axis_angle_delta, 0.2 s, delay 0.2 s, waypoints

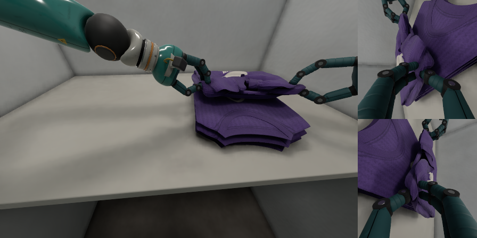R 542 -237 123, 41 80 -45, 41 27 87, 2, tips 0 -10 144, 12 9 145, -12 9 145. L 532 4 120, 43 -78 -46, -42 28 -87, 0, tips 0 9 144, 12 -5 145, -12 -7 146. Base. Head 10 38. Camera 193 15 246, 78 14 -62, 17 -99 0

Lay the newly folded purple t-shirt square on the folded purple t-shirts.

right position: -0.5 0.0 -0.5; rotation: -0.31 -0.34 0.89 4.8; gripper: 0.0; thumb: 0.0 1.1 -0.5; index: 0.0 -0.8 -0.3; middle: 0.0 -0.8 -0.3
left position: -0.4 0.0 -0.5; rotation: 0.39 -0.41 -0.82 4.5; thumb: 0.0 -1.2 -0.6; index: 0.0 0.9 -0.4; middle: 0.0 1.0 -0.5
base: 0.0 0.0 0.0
